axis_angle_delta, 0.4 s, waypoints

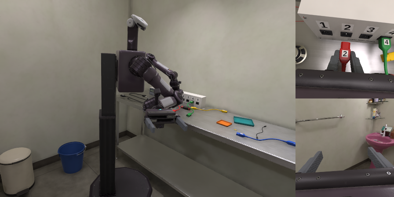R 83 -687 257, 2 -100 -7, -100 -2 2, 110. L 614 341 75, 52 31 -79, 52 -85 1, 25. Base. Camera -138 -1198 506, 25 93 -26, 97 -24 6

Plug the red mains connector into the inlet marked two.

right position: 0.0 0.0 0.0; rotation: -0.06 -0.99 -0.09 0.1
left position: 1.3 0.8 -1.3; rotation: -0.51 -0.53 -0.68 0.2; gripper: 0.0
base: 0.0 0.0 0.0
